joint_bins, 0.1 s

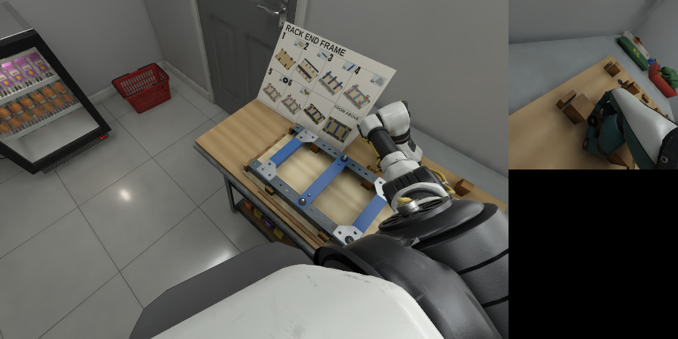R joints 14 44 49 12 -93 122, 245 -690 20, 0 0 -100, -83 -56 0, 16, tips 17 25 106, 17 69 108, 7 44 74, -9 40 66, -21 39 59. Torso joints 440. Base. Head -26 57. Camera 54 -37 709, 48 -23 -84, -44 -90 0

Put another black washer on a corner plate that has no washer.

128 128 128 128 128 128 45 128 128 128 128 128 128 128 128 128 128 128 128 128 128 128 128 128 128 128 128 128
